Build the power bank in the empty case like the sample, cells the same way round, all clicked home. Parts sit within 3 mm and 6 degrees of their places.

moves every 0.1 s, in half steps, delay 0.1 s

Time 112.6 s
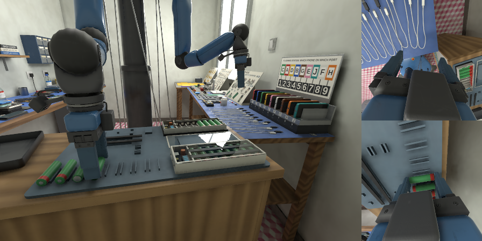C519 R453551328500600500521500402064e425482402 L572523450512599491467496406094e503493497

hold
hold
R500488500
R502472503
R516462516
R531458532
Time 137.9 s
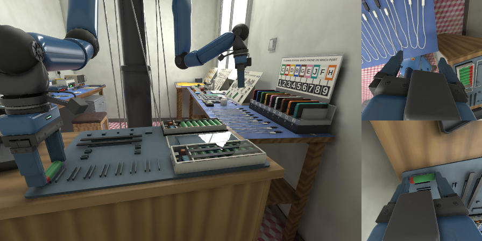C519 R430551323500600500481500598067e417483402 L572523450512599491467496406094e503493497

hold
hold
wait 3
R500486500
R502472503
R516462516
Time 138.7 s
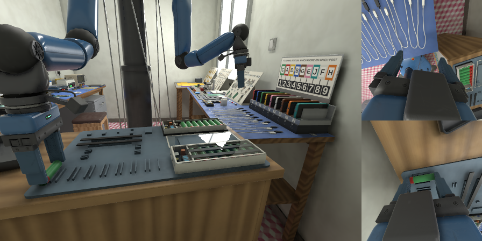C519 R430550323500600500481500598064e417483402 L572523450512599491467496406094e503493497

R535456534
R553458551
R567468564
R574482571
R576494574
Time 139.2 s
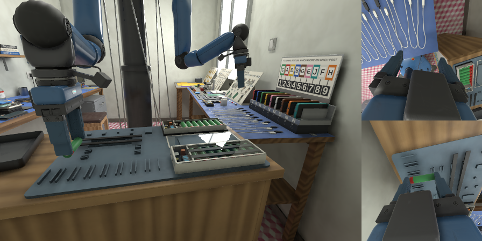C519 R441540334500600499481501598064e419487411 L572523450512599492467496406094e503493497

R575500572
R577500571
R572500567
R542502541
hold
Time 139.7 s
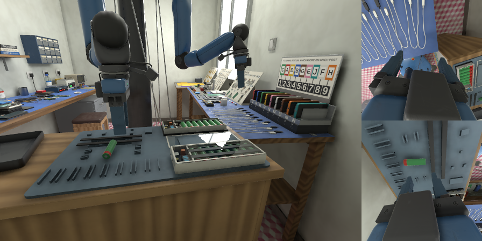C519 R462539353500600500481500598050e422490422 L572523450512599492467496406094e503493497

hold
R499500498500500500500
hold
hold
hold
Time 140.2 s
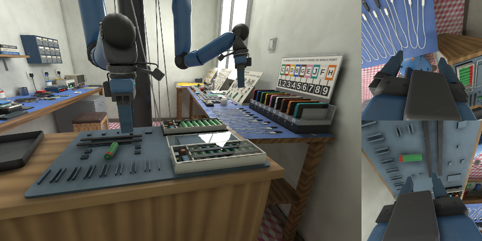C519 R464539355500600500481500598050e422490423 L572523450512599492467496406094e503493497

R476500482500506500521
R454504464500514500500
R453522462502516499500
R462538468500514500500
R478528481500508500500
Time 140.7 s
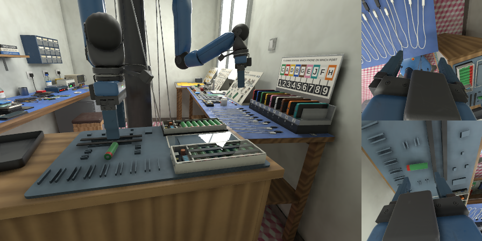C519 R456541349500600500489500599071e421490420 L572523450512599491467496406094e503493497

hold
hold
R501498502498500501500
hold
hold
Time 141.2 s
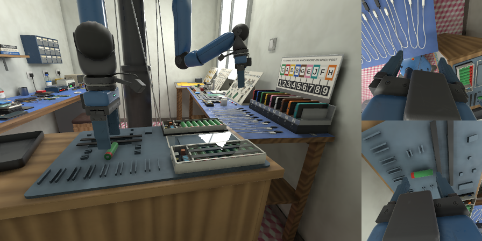C519 R454545347500600500492500600071e420490419 L572523450512599491467496406094e503493497

hold
R498510501
R498522501
R500526500
R500524500
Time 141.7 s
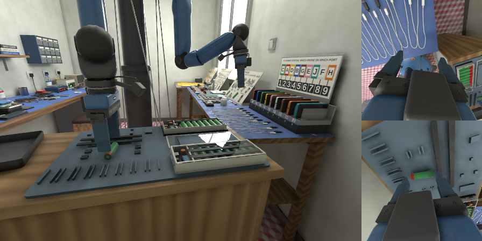C519 R453547347500600500492500600071e420490420 L572523450512599491467496406094e503493497

R500516500
R500508500500500500479
R500502500
hold
hold
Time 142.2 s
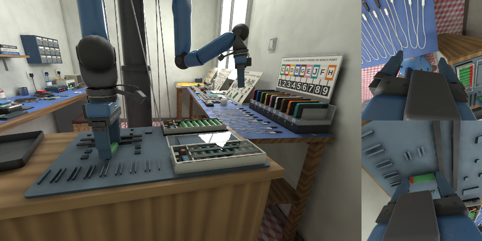C519 R453551347500600500492500600071e420490419 L572523450512599491467496406094e503493497

R500502500
hold
hold
hold
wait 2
R500494500
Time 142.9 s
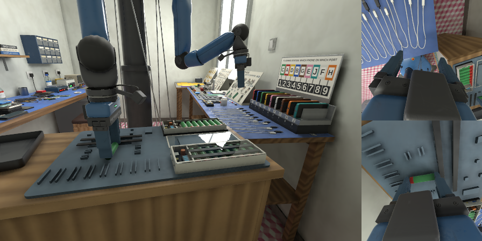C519 R453551347500600500493500600064e420490419 L572523450512599491467496406094e503493497

R502484503
R517466518500498500500
R537454533500496500500
R555452550500496500500
R567460564500494500500
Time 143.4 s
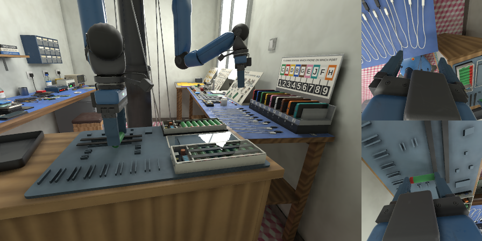C519 R459544352500600500491500600064e421490422 L572523450512599492467496406094e503493497

R575476572502494499500
R581492574502494499500
R581500574502494499500
R582502575502494499500
R582506575502494499500
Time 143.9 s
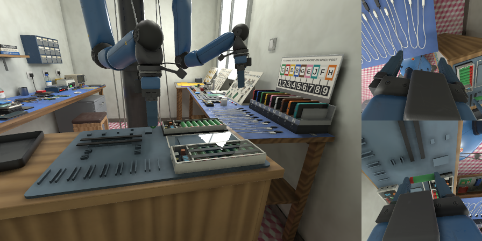C519 R480539372500600500485500599064e424491428 L572523450512599492467496406094e503493497

R578510573500494500500
R565514560500494500500
R548516543501496497500
R524510522
hold
